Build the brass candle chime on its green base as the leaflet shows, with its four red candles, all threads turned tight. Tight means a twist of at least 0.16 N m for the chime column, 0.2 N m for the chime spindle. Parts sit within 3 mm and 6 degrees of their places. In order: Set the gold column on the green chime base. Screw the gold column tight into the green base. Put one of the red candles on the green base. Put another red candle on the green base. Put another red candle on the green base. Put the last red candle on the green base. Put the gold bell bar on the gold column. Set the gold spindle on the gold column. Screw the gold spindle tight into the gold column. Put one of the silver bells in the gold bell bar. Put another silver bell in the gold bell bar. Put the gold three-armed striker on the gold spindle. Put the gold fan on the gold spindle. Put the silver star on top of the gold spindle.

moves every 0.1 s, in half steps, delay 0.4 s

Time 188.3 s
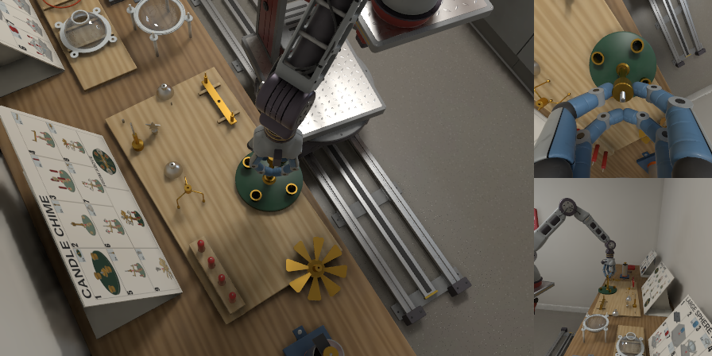C566 R521750366500600500599500487019t518483646i518518646m482505642r482495642e561628426

R494500515500614500500
R496500517500614500500
R500498517500614500500
R503498517500614500500
R506500516500614500500
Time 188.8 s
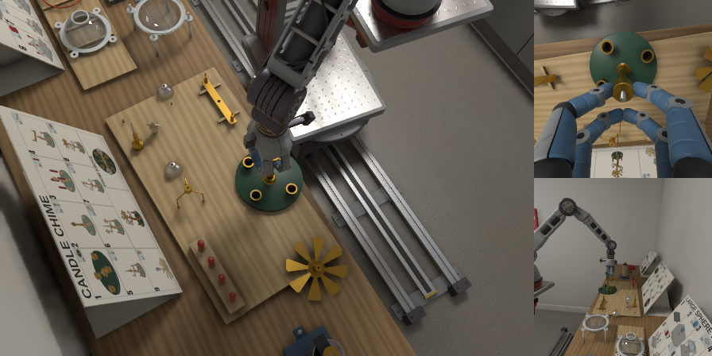C566 R517750369500600501535501406019t518483646i518518646m482505642r482495642e560628427

R510500514500614500500
R512498511500614500500
R514498508500616500500
R517498504500616500500
R516500502500614500500
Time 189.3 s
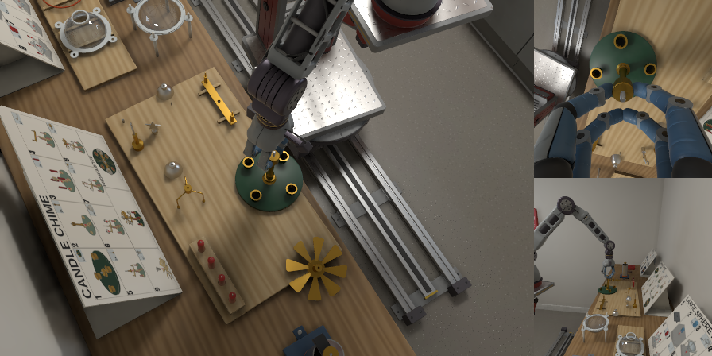C566 R518750373500600501435501424019t518483646i518518646m482505642r482495642e560626429

R517500497500614500500
R516498494500614500500t500522490i500469485m500483491r500517491
R514498490500614500500
R511500488500616500500
R508500486500616500500
